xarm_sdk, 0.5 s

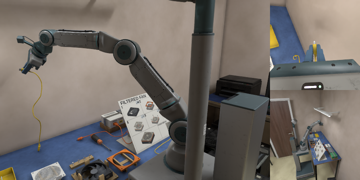R 688 413 467, 63 43 -65, 78 -32 54, 9. Base. Camera -327 590 612, 73 -62 -28, -66 -75 -3
arm.set_servo_cartesian([687.8, 412.8, 466.8, 140.0, -32.1, 91.7])
arm.set_gripper_position(73)
base.move(0.0, 0.0, 0.0)

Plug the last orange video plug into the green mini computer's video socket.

arm.set_servo_cartesian([696.9, 437.3, 355.3, 141.0, -7.7, 124.5])
arm.set_gripper_position(56)
base.move(-0.1, 0.0, 0.0)
